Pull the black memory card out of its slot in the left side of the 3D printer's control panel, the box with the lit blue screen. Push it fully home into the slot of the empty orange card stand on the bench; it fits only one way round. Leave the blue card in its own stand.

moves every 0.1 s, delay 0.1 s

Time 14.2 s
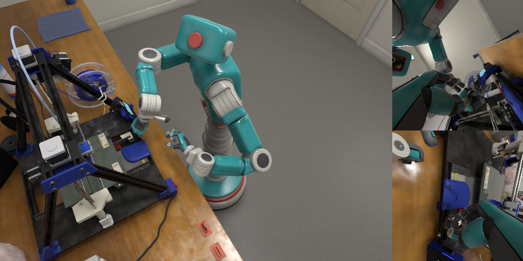C555 R453702393495590543457537418000t512527572i512536573m504529546r493527540l487524538e457667445 L473700383406526522486531406016t510482582i516456583m504456583r493474544l486474540e550712367

R514493493485491487500e493500512 L497500508
R513495493487492488500e495500509 L497500506
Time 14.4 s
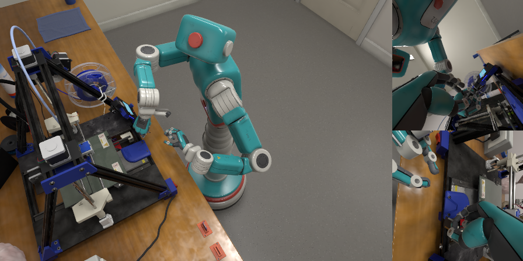C555 R456701391501594533466531411000t512527572i512536573m504529546r493527540l487524538e455667448 L472701385406526522486531406016t510482582i516456583m504456583r493474544l486474540e550712367

R511497493489493490500e497499506 L497500504
R510498493491495493500e499500502 L497500504
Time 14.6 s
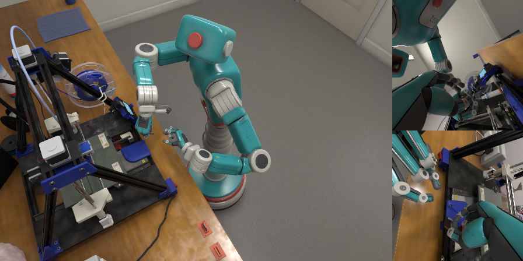C555 R459701389506596526472526408000t512527572i512536573m504529546r493527540l487524538e455666450 L471701385406526522486531406016t510482582i516456583m504456583r493474544l486474540e549712367

R508499495494497495500e499505499 L498500503
R505500497497498497500e500505497
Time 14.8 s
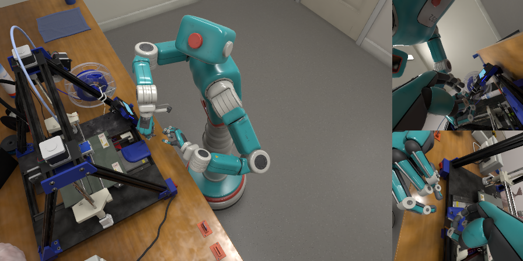C555 R460701388508597523474524406000t512527572i512536573m504529546r493527540l487524538e454667450 L471701385406526522486531406016t510482582i516456583m504456583r493474544l486474540e549712366

R503500499
R502500501499500500500
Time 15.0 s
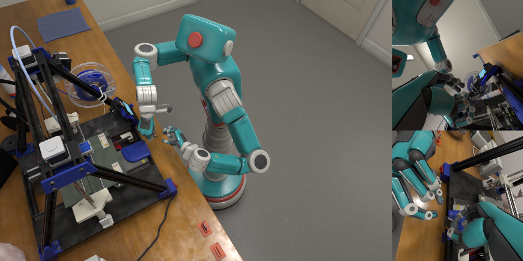C555 R460701387509597522475523406000t512527572i512536573m504529546r493527540l487524538e455667450 L471701385406526522486531406016t510482582i516456583m504456583r493474544l486474540e549712366

R501499501
hold
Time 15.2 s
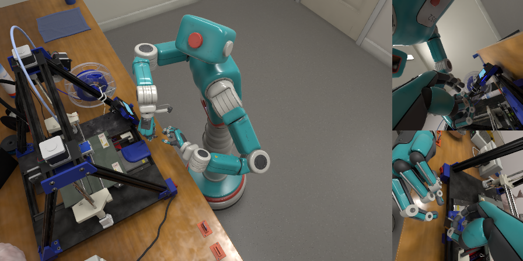C555 R460701387509597521475523406000t512527572i512536573m504529546r493527540l487524538e454667450 L471701385406526522486531406016t510482582i516456583m504456583r493474544l486474540e549712366

hold
L499500501500501501500
L496501501499502502500
